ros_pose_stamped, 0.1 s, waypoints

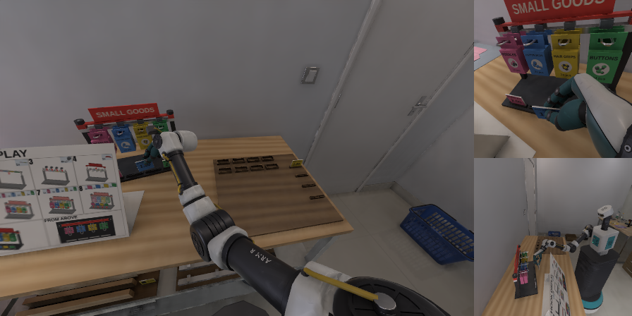R 732 -5 107, 9 70 -71, 100 -9 3, 0, tips 15 39 124, 23 52 125, 6 53 125, -10 43 56, -22 42 51. Base. Head -31 33. Camera 129 -47 539, 65 -43 -62, -51 -86 6
pose: {position: {x: 0.7318, y: -0.0050, z: 0.1074}, orientation: {x: -0.679, y: -0.627, z: -0.291, w: 0.247}}
gripper: {position: 0.0000}
thumb: {thumb_x: 0.0150, thumb_y: 0.0392, thumb_z: 0.1238}
index: {index_x: 0.0234, index_y: 0.0518, index_z: 0.1255}
middle: {middle_x: 0.0058, middle_y: 0.0533, middle_z: 0.1248}
ring: {ring_x: -0.0100, ring_y: 0.0430, ring_z: 0.0558}
little: {little_x: -0.0220, little_y: 0.0416, little_z: 0.0507}
base: {forward: 0.0000, left: 0.0000, turn_left: 0.000}
head: {pan: -0.538, tilt: 0.568}

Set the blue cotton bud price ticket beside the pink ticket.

pose: {position: {x: 0.7667, y: 0.0440, z: 0.0924}, orientation: {x: -0.682, y: -0.624, z: -0.293, w: 0.243}}
thumb: {thumb_x: 0.0164, thumb_y: 0.0521, thumb_z: 0.1194}
index: {index_x: 0.0216, index_y: 0.0445, index_z: 0.1225}
middle: {middle_x: 0.0061, middle_y: 0.0474, middle_z: 0.1216}
ring: {ring_x: -0.0101, ring_y: 0.0433, ring_z: 0.0557}
little: {little_x: -0.0217, little_y: 0.0416, little_z: 0.0506}
base: {forward: 0.0001, left: -0.0007, turn_left: 0.001}
head: {pan: -0.549, tilt: 0.574}
